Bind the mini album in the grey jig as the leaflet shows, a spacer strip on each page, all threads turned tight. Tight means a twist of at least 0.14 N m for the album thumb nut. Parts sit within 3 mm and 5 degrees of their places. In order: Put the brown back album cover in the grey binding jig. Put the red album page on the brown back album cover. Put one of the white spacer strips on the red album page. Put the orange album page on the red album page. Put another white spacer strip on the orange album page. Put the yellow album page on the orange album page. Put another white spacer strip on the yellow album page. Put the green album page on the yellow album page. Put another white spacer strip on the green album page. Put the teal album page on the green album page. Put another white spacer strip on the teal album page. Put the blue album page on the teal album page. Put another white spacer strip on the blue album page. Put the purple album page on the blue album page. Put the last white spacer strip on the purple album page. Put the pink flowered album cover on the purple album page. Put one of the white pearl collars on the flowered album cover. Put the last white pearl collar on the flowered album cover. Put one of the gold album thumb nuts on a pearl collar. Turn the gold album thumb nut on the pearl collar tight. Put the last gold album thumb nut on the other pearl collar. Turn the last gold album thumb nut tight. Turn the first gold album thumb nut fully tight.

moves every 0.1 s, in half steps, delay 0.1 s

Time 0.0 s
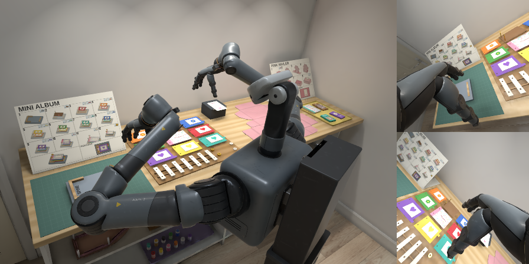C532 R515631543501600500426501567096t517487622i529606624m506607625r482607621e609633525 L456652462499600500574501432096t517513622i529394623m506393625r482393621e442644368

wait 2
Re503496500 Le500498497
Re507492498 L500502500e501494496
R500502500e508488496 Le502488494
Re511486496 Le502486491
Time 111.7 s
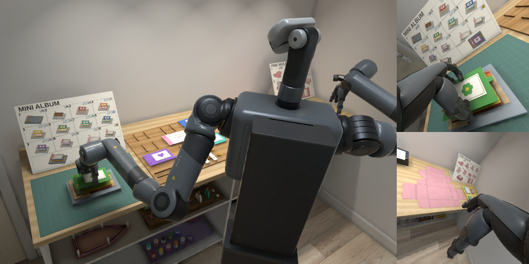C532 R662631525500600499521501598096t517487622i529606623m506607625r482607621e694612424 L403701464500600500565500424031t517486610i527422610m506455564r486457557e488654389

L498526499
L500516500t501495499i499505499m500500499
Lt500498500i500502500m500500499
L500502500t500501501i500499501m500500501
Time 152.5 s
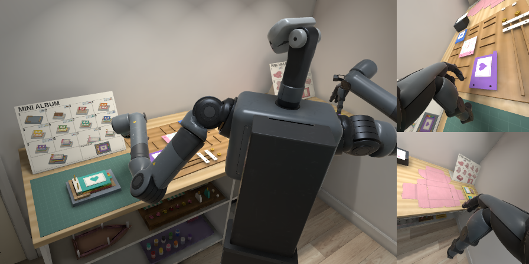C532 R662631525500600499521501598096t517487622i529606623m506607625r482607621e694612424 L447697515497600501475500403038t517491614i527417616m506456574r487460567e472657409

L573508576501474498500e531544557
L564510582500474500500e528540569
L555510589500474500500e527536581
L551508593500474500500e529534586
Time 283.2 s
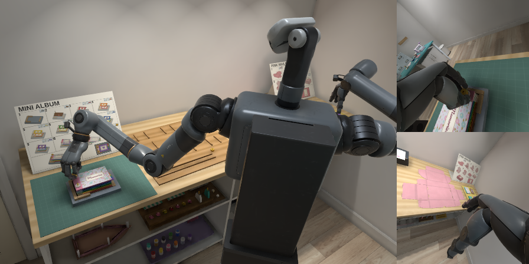C532 R661631526500600499521501598096t517487622i529606623m506607625r482607621e694612424 L386693463500600500524500597015t517470624i525439625m506438625r487459566e472663450

L503498502498508499500t501492498i500504499m500504498r500500498
L502500501500546500500t501489497i500505498m500505498r500500497
L500500500500588500500i500506498
L502498501500608500500i499507498m500506498r500500497e541528393
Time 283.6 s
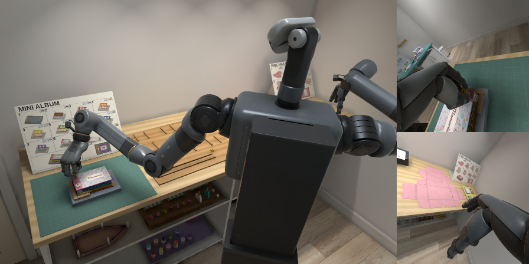C532 R661631526500600499521501598096t517487622i529606623m506607625r482607621e694612424 L386693464500600500536500593013t518468623i525439625m506439625r487459564e474665447

L503498499500610500500r500500497
L501500498502610501500
L500500500502612501500t500491498r500500497e526488391
L500500500499610502500
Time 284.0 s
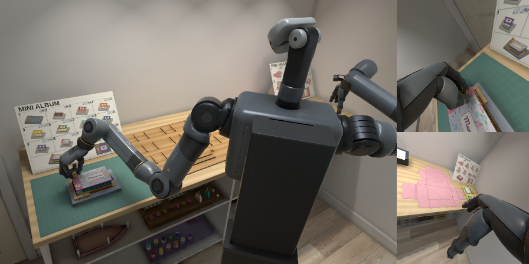C532 R662631525500600499521501598096t517487622i529606623m506607625r482607621e694612424 L387694464501600500593499537012t518469623i525441625m506439625r487459561e482669424

L501500498500610500500
L499500497503612499500t500490497i500504498m500504498r500499498
L499502497503612499500
L499502497502612501500
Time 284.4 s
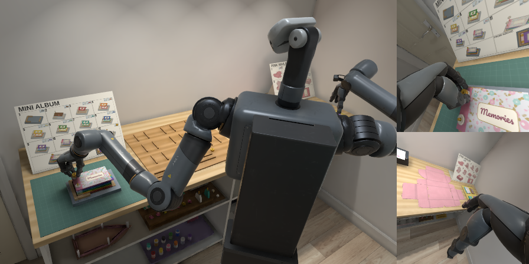C532 R662631525500600499521501598096t517487622i529606623m506607625r482607621e694612424 L388695463500600499590499456012t517469623i525441624m506440624r487459558e482661403

L497502498501610498500i500505499r500499499
L497502498501610498500e426440506
L497500498501612498500
L496500500501612498500
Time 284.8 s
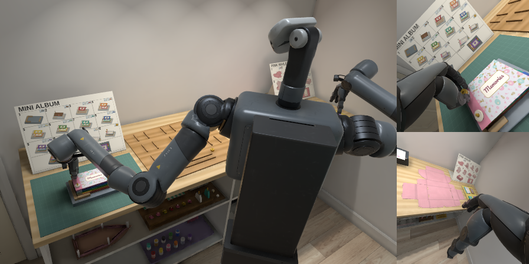C532 R662631525500600499521501598096t517487622i529606623m506607625r482607621e694612424 L388695462500600499528499404012t518468623i525440625m506439624r486458557e469646396

L496500500501612498500
L497502501501610498500
L497502501501612498500
L497502501501612498500
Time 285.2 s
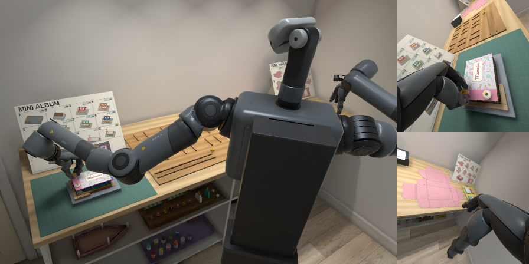C532 R662631525500600499521501598096t517487622i529606623m506607625r482607621e694612424 L387695461499600500439499421012t518468623i525441625m506439624r486457557e449633417

L497502501498602499500
L497498501498564499500
hold
hold
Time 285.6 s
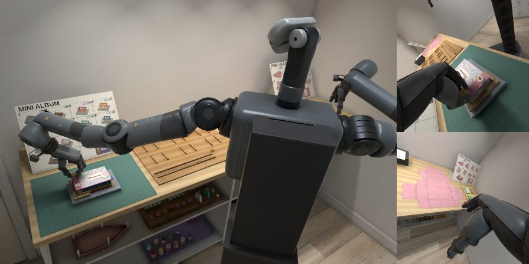C532 R662631526500600499521501598096t517487622i529606623m506607625r482607621e694612424 L387695460500600500405500468012t518469623i525441625m506439624r486457557e444627433

hold
hold
Lt499495499i500502500m500502500
Lt501500500i500501500m500501500
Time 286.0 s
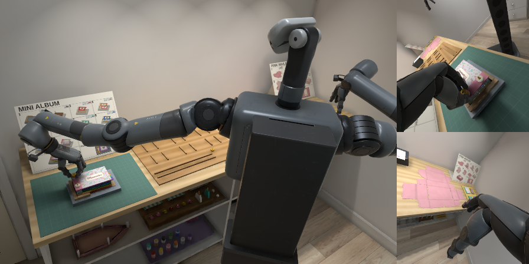C532 R662631525500600499521501598096t517487622i529606623m506607625r482607621e694612424 L387695460500600500405500469012t518469623i525441625m506439624r486457557e444627434

Lt500501500i500499500m500499500
Lt500502500i500499500m500498500
Lt500502500i500498500m500497500
Lt500502500i500497500m500497500
Lt500503500i500496500m500497500
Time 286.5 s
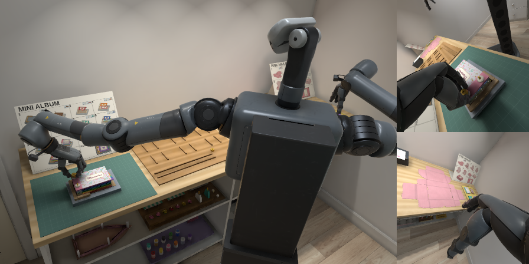C532 R662631525500600499521501598096t517487622i529606623m506607625r482607621e694612424 L387695460500600500405500469017t518471623i525439625m506437625r486457557e444627435

Lt500502500i500496500m500497500r500500501
Lt499501500i500496500r500501505
Lr500502506
L502502501500476500500r500502507
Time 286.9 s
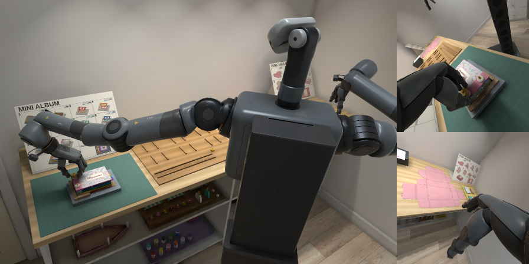C532 R662631525500600499521501598096t517487622i529606623m506607625r482607621e694612424 L387695460500600500405500469023t518474623i525434625m506433625r487458558e444627435

L501502503500432500500r500501505
L500500500500400500500
L500496496500390500500r500500502
L501494498500388500500
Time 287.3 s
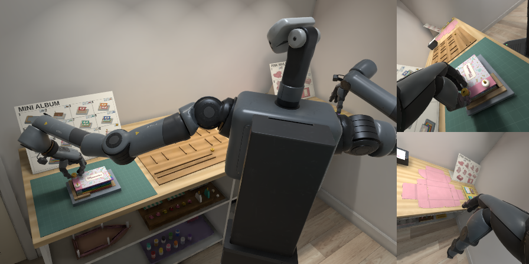C532 R661631526500600499521501598096t517487622i529606623m506607625r482607621e694612424 L387696461500600499427499432025t517474623i525433625m506433625r487460565e448632420

L502496501500388500500
L501500503502388501500
L499500502502388501500
L501500503502388501500
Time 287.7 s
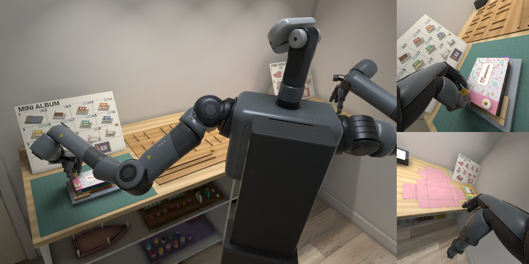C532 R662631525500600499521501598096t517487622i529606623m506607625r482607621e694612424 L387695462500600498501498400025t517474623i525433625m506433625r487460567e463643399

L501498503502388501500
L500498504502388501500e561562515
L499498506501388503500
L500500504501388503500
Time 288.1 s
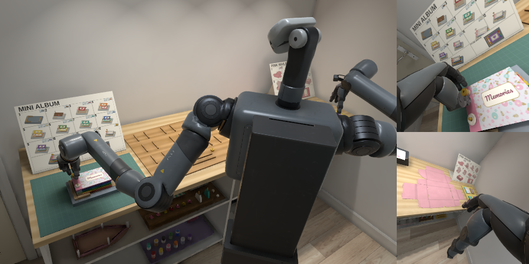C532 R662631525500600499521501598096t517487622i529606623m506607625r482607621e694612424 L387695462501600500575499434025t517474623i525433625m506433625r487460567e478653395

L501500503501388503500
L499498502500386500500
L499498502498388499500
L499500502498388499500
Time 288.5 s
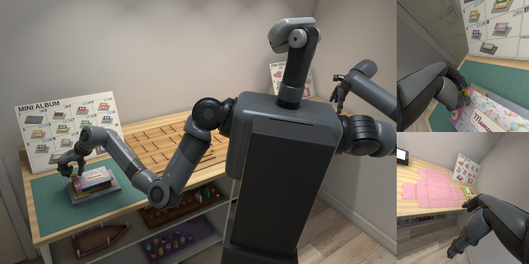C532 R662631525500600499521501598096t517487622i529606623m506607625r482607621e694612424 L387694464501600501598499521025t517474623i525433625m506433625r487460567e481667418

L497500501497386501500
L498498499498386499500t500495500i499507500m500505500
L500498500498388499500e454472608
L502498501497414498500i499507499m500505500
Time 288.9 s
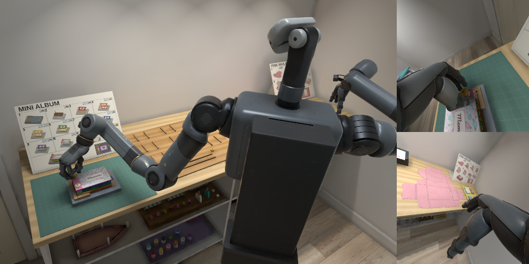C532 R662631526500600499521501598096t517487622i529606623m506607625r482607621e694612424 L386694464500600501549499587020t517472623i525436625m506435625r487460567e473665443

L502498501497458498500t500496500i500502499m500501500
Lt500496500
Lt500498500
L503498499500526500500t500498499i500503499m500504498
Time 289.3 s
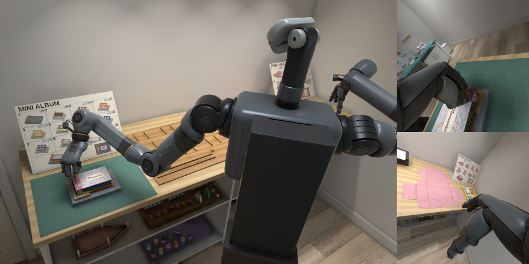C532 R661631525500600499521501598096t517487622i529606623m506607625r482607621e694612424 L386693463500600500522500597014t517468624i525438625m506436625r487460567e471663448

L500500500500570500500t500494498i500506499m500506498r500500498
L500500500499600502500t501491497i499507498m500507497r500500497
L503498499501610503500m500506498e540518386
L503498499502610501500t501490497r500500497
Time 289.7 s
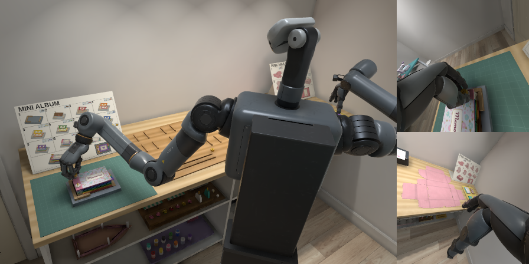C532 R661631526500600499521501598096t517487622i529606623m506607625r482607621e694612424 L386694464500600499562500578012t517468623i525440625m506438625r487460565e476667436

L500500500500610500500r500500497
L500500500500610500500t500491497e517476393
L501500498500610500500r500500497
L499500497502610501500
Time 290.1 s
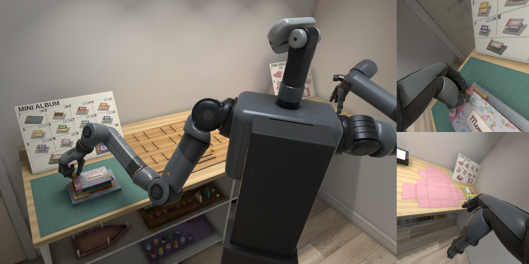C532 R662631525500600499521501598096t517487622i529606623m506607625r482607621e694612424 L387694464500600499600500506012t518468623i525440624m506438625r487460561e482665412

L498500499503610499500
L498502499501612498500r500499498
L497502498501612498500
L497502498501612498500e435436495
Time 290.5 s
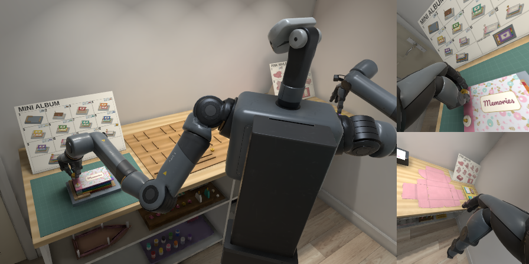C532 R662631525500600499521501598096t517487622i529606623m506607625r482607621e694612424 L388695463500600499572499431012t517468623i525441624m506439624r487459559e477652395

L497502498501610498500r500499499
L496500500501610498500
L496500500501610498500
L497500501502610497500
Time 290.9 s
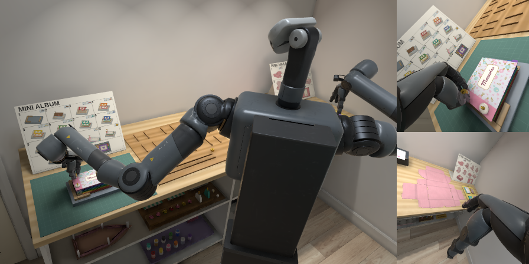C532 R662631525500600499521501598096t517487622i529606623m506607625r482607621e694612424 L388695461499600499497499400012t518468623i525441624m506439624r487458557e462640398

L497502501501612498500
L496502502501612498500
L497502501498612499500t499490497m500503499r500499499
L497498501498584499500
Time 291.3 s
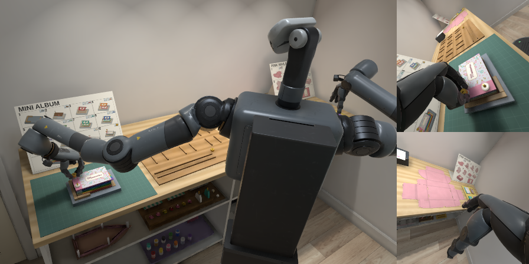C532 R662631525500600500521500598096t517487622i529606623m506607625r482607621e694612424 L387695460499600501424500435012t518468623i525441624m506439624r487458557e447631420

L499498502498540499500
hold
hold
hold
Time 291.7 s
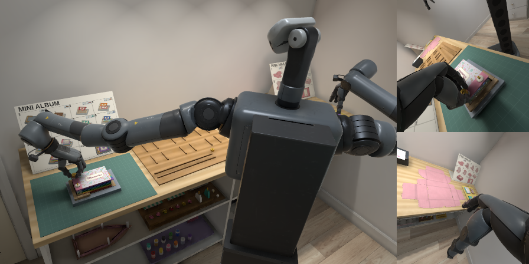C532 R662631526500600499521501598096t517487622i529606623m506607625r482607621e694612424 L387695460499600500405500469012t517468623i525441624m506439624r486457556e444627433

L501500503498500499500t500495499i500502500m500502500
Lt501500500i500500501m500501500
Lt500501500i500499500m500499500
L499500502t500501500i500498500m500498500
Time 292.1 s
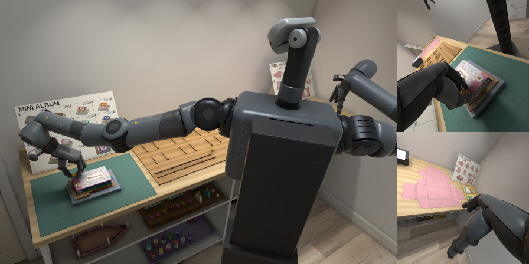C532 R662631525500600499521501598096t517487622i529606623m506607625r482607621e694612424 L387695460500600500405500469013t518469623i525440625m506438625r486457556e444627434

Lt499502500m500497500
Lt500503500i500497500m500497500
Lt500503500m500497500
Li500497500r500500501
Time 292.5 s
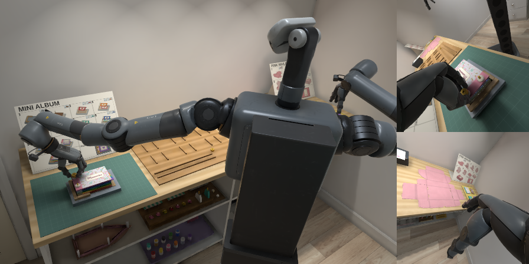C532 R662631525500600499521501598096t517487622i529606623m506607625r482607621e694612424 L387695460500600500405500469018t517471623i525438625m506436625r486457556e444626434

Li500497500m500498500r500501505
Lt499500500i500497500
L500502500500476500500r500501505
L501502503500432500500t499501500r500501505
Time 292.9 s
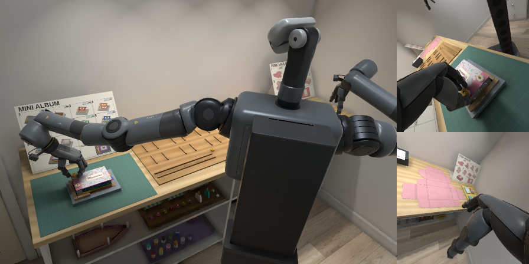C532 R662631525500600499521501598096t517487622i529606623m506607625r482607621e694612424 L387695460500600500405500469023t517473623i525434625m506433625r487458560e444626434

L502500501500400500500
L502496497500388500500r500501504
L501496498503388499500e564540382
L501496503502390501500
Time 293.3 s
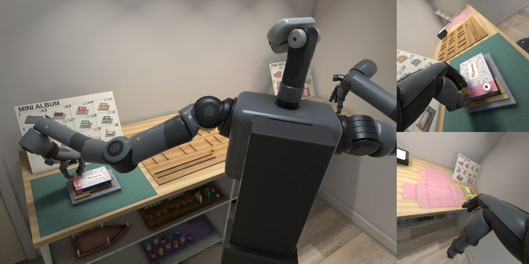C532 R661631525500600499521501598096t517487622i529606623m506607625r482607621e694612424 L387696461500600498443499418024t517474623i525433625m506433625r487459565e451634413

L501500503500388500500
L501500503502388501500
L501500503502390501500e572540453
L502498504502392501500
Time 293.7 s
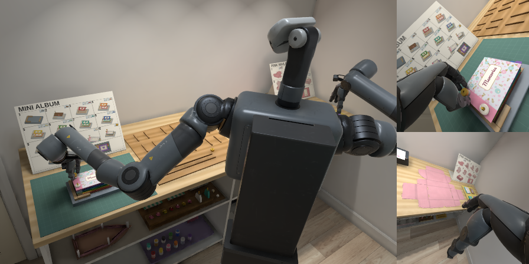C532 R661631526500600499521501598096t517487622i529606623m506607625r482607621e694612424 L387696462501600498523498403025t517474623i525433625m506433625r487459567e466641394

L501498506503392502500e560564509
L499498506501390503500
L499500506499388502500
L500500504499388502500
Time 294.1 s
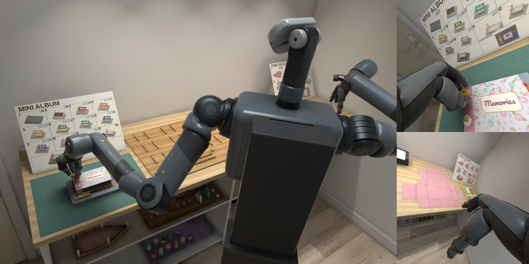C532 R662631525500600499521501598096t517487622i529606623m506607625r482607621e694612424 L387695463501600500586499449025t517474623i525433625m506433625r487459567e478653395

L501500503499388502500
L499500502499388502500
L499500502500388500500
L499500502498388499500
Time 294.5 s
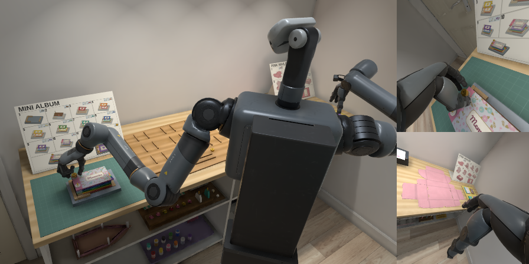C532 R662631525500600499521501598096t517487622i529606623m506607625r482607621e694612424 L387694463500600501595500530025t517474623i525433625m506433625r487459567e480665414

L499500502498388499500t500496500i500505500m500506500
L499498502498388499500
L502498501498410499500t500496500i499505500m500506500e462472592
L503498502497454498500t500496501i499506500m500501500
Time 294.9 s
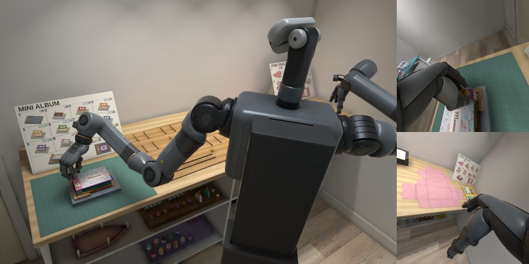C532 R662631526500600499521501598096t517487622i529606623m506607625r482607621e694612424 L386694463500600501542499591018t517471623i525437625m506437625r487459567e473665440

Lt500497500m500501499
Lt500496500i500501500
L502498501500522500500t500497499i500503499m500504499
L501500503500564500500t501493498i500505498m500506498r500500498
